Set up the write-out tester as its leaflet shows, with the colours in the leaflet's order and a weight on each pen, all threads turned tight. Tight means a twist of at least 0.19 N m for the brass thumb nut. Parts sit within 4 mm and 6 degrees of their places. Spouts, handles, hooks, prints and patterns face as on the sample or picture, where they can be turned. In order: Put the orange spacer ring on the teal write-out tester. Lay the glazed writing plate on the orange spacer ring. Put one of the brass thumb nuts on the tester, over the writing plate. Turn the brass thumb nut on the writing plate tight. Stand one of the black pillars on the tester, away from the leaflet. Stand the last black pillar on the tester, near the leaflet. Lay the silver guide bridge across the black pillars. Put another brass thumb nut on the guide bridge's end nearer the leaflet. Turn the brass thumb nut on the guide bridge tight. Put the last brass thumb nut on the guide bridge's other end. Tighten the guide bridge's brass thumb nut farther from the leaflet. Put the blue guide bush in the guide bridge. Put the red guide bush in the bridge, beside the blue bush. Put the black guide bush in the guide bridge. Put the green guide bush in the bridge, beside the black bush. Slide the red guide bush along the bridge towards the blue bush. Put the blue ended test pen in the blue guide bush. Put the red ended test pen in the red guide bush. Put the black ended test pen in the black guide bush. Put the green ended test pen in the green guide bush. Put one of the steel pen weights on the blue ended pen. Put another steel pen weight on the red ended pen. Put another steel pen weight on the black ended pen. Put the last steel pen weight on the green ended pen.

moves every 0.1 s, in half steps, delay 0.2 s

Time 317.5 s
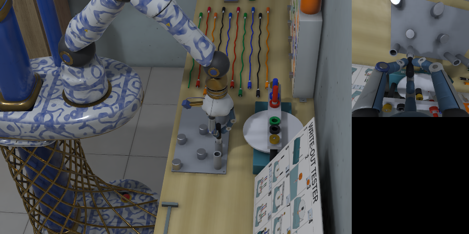C543 R516801550501600500546500589010t500487646i511506647m488507646e460682566

hold
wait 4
R500484500
R500466500
R500446500
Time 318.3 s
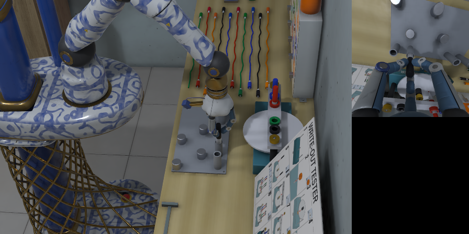C543 R516800550501600500546500589010t500487646i511506647m488507646e459682566

R500434500
R502438500500502500500t500513493i483490489m516490490
R510448498t500515492i481489487m518489488
R536454495500504500500t500516491i480489486m519488487
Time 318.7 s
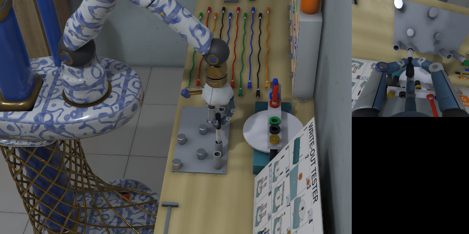C543 R516788550501600500546500589010t500487646i511506647m488507646e453677569

R560454492500506500500
R581452489500508500500
R595448486500510500500
R599450485500510500500t500517490i479487485m521487485
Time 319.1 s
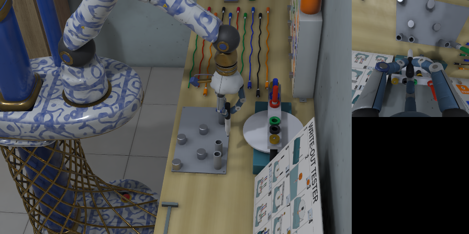C543 R527777549501600500550500587010t500487646i510506646m488507646e457679569

R597454486500510500500
R589460487500508498500
R579468487500506498500
R560482492500506498500
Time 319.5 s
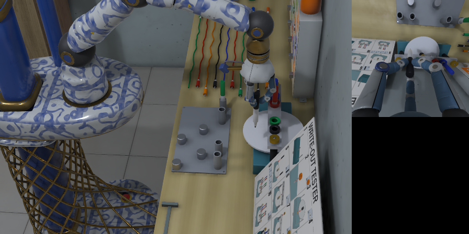C543 R548767546500600500556500583010t500487646i510506646m488507646e470691567

R542498493
R522510497500502498500
R508514498
R502512500
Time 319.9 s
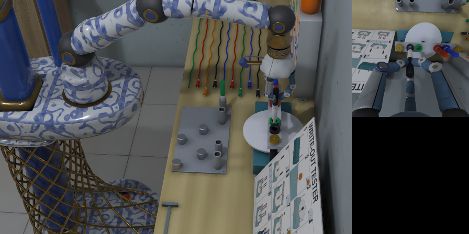C543 R557765545501600500558499581010t500487646i510506646m488507646e478700566

R500506500
R500502500
R500500500
hold
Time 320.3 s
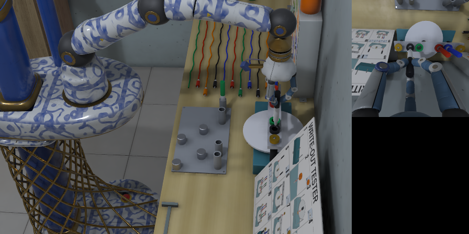C543 R557767545501600500558499581010t500487646i510506646m488507646e478701566

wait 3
R498502500
R496504501
R496506501
R498508500
R500510498
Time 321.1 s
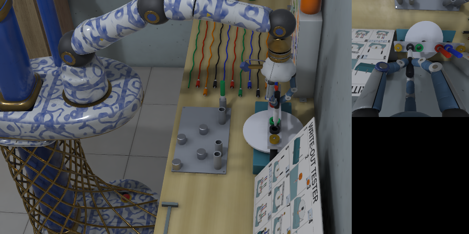C543 R557768545501600500558499581010t500487646i510506646m488507646e478700566

R500512498
R500510500
R500510500
R500510500
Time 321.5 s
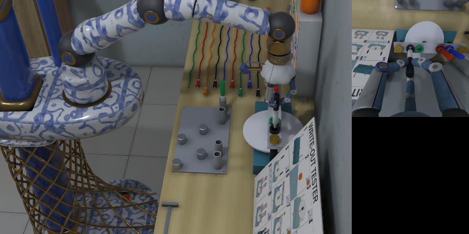C543 R557770545501600500558499581010t500487646i510506646m488507646e478700566

R500510500
R500508500
R500510500
R500510500
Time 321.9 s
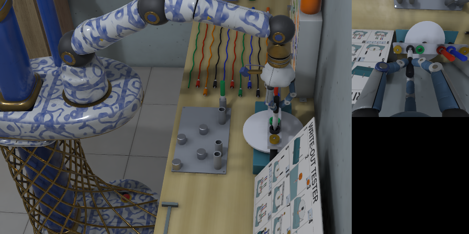C543 R557772545501600500558499581010t500487646i510506646m488507646e478701565

R500508500
R500504500
hold
hold
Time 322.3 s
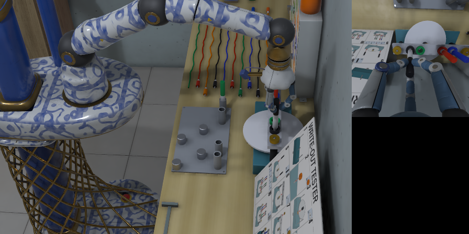C543 R557774545501600500558499581010t500487646i510506646m488507646e479701565

R498508500498500502500
R498518500
R498524500
R498526500
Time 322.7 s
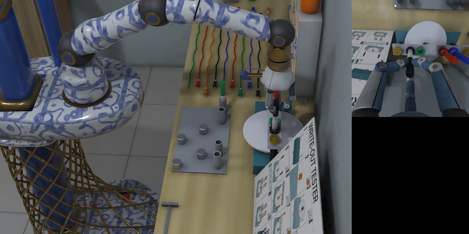C543 R557776545500600499558500581010t500487646i510506646m488507646e479702565

R500528500
R500528500
R500526500
R498524500
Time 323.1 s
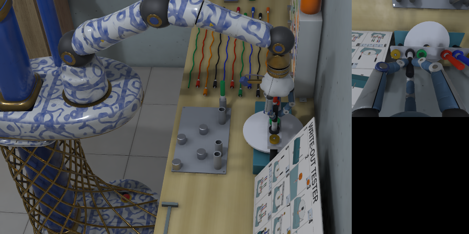C543 R557782545500600499558500581010t500487646i510506646m488507646e480703565

R500522500
R500518500i479488486m520486486
R500512500
hold
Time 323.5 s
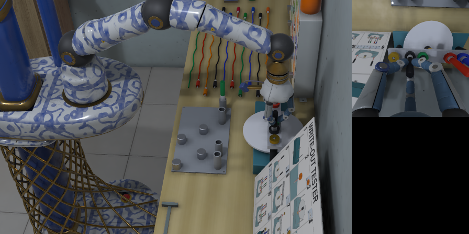C543 R557787545500600499558500581010t500487646i510506646m488507646e481704565

Rt500516491i481489487m518487487
Rt500517490i479488486m520486486
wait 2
Rt500509496i489494494m511493494
Rt500500501i499500500m501500500
Rt500499500i501500500m499500500
Rt500499500i501501500m499501500
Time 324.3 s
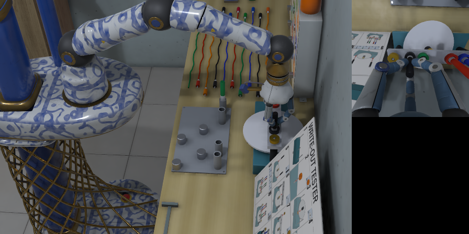C543 R557788545500600499558500581010t500486646i511506647m488507646e481705565

Rt500498499i501501499m499501499
Rt500498499i502501499m498501499
Rt500493500i508505500m494503500
Ri507504500
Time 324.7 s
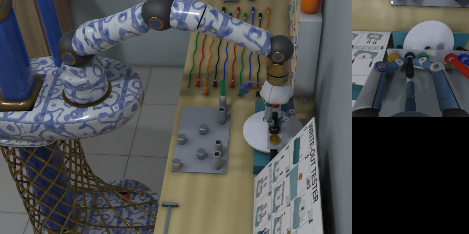C543 R557788545500600499558500581016t500484646i513507646m486508646e481705565

Rt500496501m496502501
Ri501501500
hold
hold
hold
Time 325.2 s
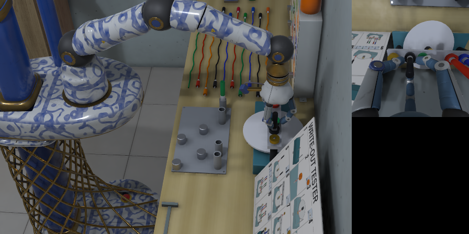C543 R557788545500600499558500581028t500478647i519511646m481511647e481705565

hold
R500484498
R500468498t500499500i501501501
R500454500
R499448504i501500500
R490456519
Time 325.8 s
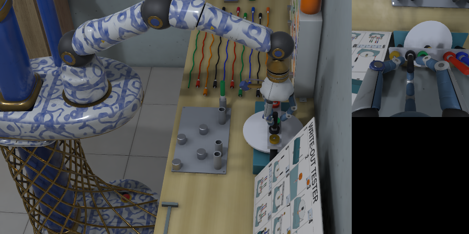C543 R557782545500600499558500581029t500477647i520512647m481511647e480703565

R477472536
R462488561500502500500
R450500582
R442508594
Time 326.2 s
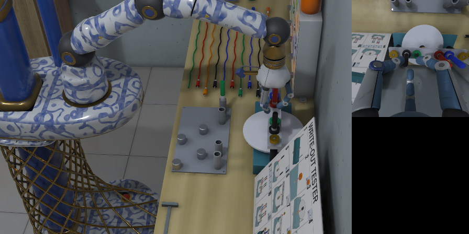C543 R552776552501600499559500581029t500477647i520511647m481511647e475694569

R441512596
R440516594502502502500
R442520594
R442522594
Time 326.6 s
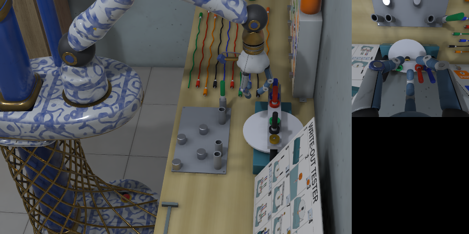C543 R540778572501600499560500580029t500477647i520511647m481511647e465683578

R444522592500502500500
R448520583
R456520571
R468522552
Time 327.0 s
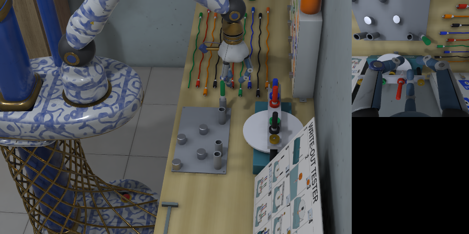C543 R527783591501600499561500580029t500477647i520511647m481511647e459677586

R479524535
R488522519
R495518507
R500512500
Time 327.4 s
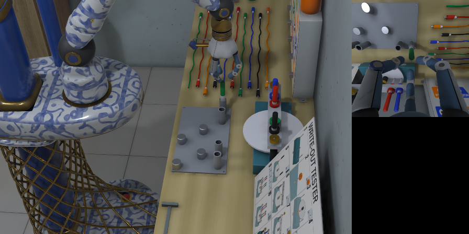C543 R522788600501600499561500580029t500477647i520511647m481511647e458677589

R502506498
hold
hold
hold
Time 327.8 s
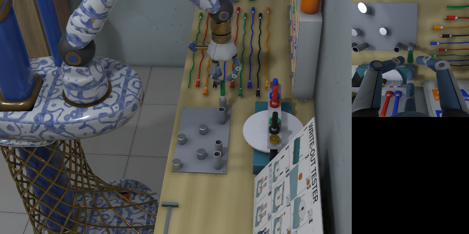C543 R522790600501600500561500580029t500477647i520511647m481511647e459677589

R500502500
R500506500
R500510500
R500512500
R500512498
R500512498
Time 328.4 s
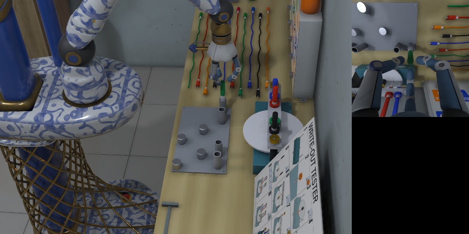C543 R522792600501600500561500580029t500477647i520511647m481511647e460678589

R500510500
R500510502
R500512500
R500512500
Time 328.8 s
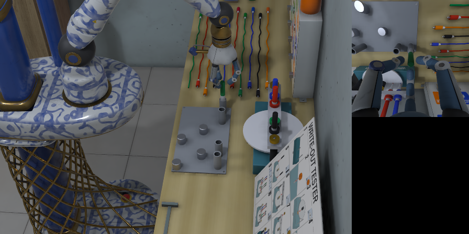C543 R522794600501600500560500580029t500477647i520511647m481511647e462679589

R500510500
R500510500
R500512500
R500512500
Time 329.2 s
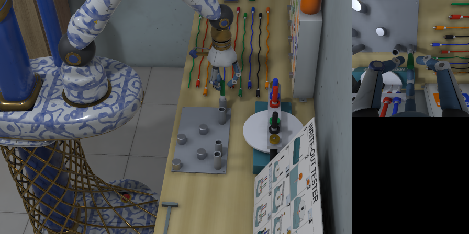C543 R522797600501600500560500580029t500477647i520511647m481511647e463680589

R500510500
R500510498
R500512498
R500512500
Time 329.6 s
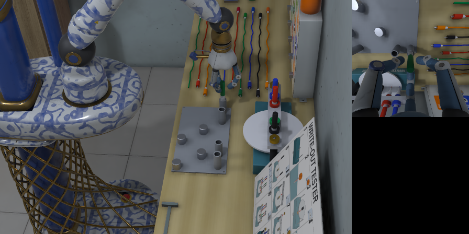C543 R523799600501600500560500580029t500477647i520511647m481511647e464681589

R498508500
hold
R500500500
Rt500504500i498499500m503499500
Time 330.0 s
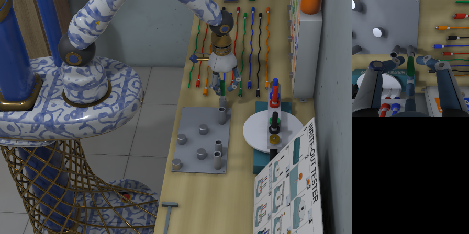C543 R522801600501600500560500580029t500477647i520511647m481511647e465682589

Rt500506500i496498500m505497500
Rt500506500i496498500
Rt500506500i496498500m505497500
Rt500506500i496498500m505497500
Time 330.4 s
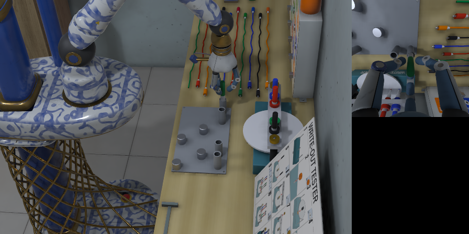C543 R522801600501600500561500580021t500482647i517510647m484509647e465682589

Rt500506500i496498500m505497500
Rt500506500i495497500m505497500
Rt500504498i495497498m505497497
Rt500510494i487492492m514492491
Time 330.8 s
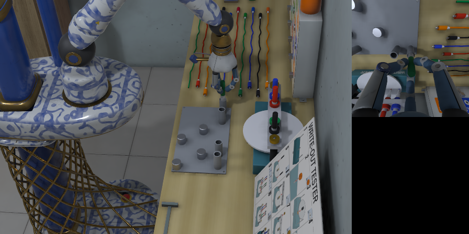C543 R522801600501600500560500580013t500488648i514508647m488507648e465682589

Rt500517489i479488485m522487484
Rt500518489i477487484m523487483
Ri478488485m522487484
hold
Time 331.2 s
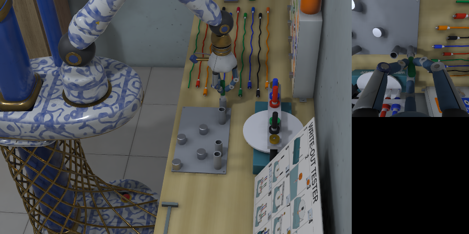C543 R522801600501600500560500580009t500489646i513507646m489506646e465682589

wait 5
R500486500
R500470500
R500450500
R500438500
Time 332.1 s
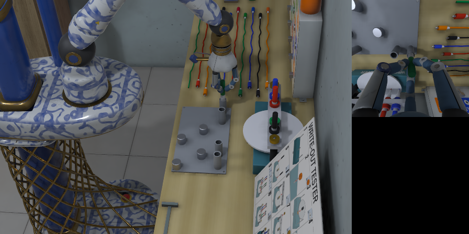C543 R523799600501600500560500580009t500489646i513507646m489506646e464680589

R500440500
R503450495500502502500
R516460480500504502500
R531466461500508500500
